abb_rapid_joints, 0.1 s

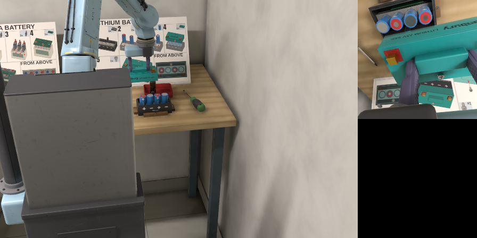R joints 8 34 -29 109 11 49 115, 479 -236 179, 1 0 -100, -3 100 0, 55. Torso joints 559. Camera -1031 -73 835, 85 -16 -50, -18 -98 1
MoveAbsJ [8.4,34.4,-28.8,108.9,11.1,49.4,114.6], vmax, fine, tool0;
g_MoveTo 54.8;
Set_torso [558.6];

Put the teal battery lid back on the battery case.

MoveAbsJ [15.7,37.8,-26.7,109.4,15.0,45.0,108.4], vmax, fine, tool0;
g_MoveTo 39.6;
